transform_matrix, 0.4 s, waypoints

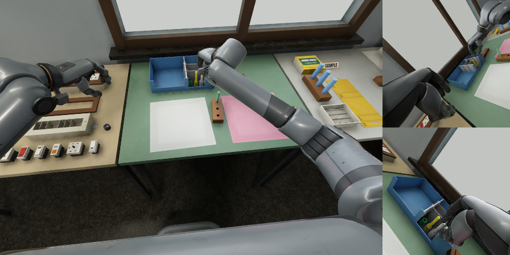R 713 -114 899, 25 3 -97, 93 29 25, 12, tips 17 32 123, 25 61 124, 6 61 125, -13 40 67. L 563 237 982, 29 -16 -94, -83 44 -33, 30, tips 17 -23 124, 26 -70 125, 6 -70 124, -13 -41 67. Base. Camera 121 -7 1362, 56 -5 -83, -9 -100 0
right matrix: -0.285 0.925 0.251 0.713 0.958 0.286 0.031 -0.114 -0.043 0.250 -0.967 0.899; gripper: 0.012; thumb: 0.017 0.032 0.123; index: 0.025 0.061 0.124; middle: 0.006 0.061 0.125; ring: -0.013 0.040 0.067
left matrix: -0.469 -0.833 0.292 0.563 -0.883 0.441 -0.162 0.237 0.007 -0.334 -0.943 0.982; gripper: 0.030; thumb: 0.017 -0.023 0.124; index: 0.026 -0.070 0.125; middle: 0.006 -0.070 0.124; ring: -0.013 -0.041 0.067
base: 0.000 0.000 0.000

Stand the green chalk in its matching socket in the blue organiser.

right matrix: -0.689 0.673 0.267 0.637 0.713 0.695 0.088 -0.156 -0.127 0.251 -0.960 0.901; gripper: 0.013; middle: 0.006 0.062 0.124; ring: -0.013 0.040 0.066
left matrix: -0.469 -0.834 0.292 0.563 -0.883 0.440 -0.161 0.238 0.006 -0.334 -0.943 0.982; thumb: 0.017 -0.024 0.124
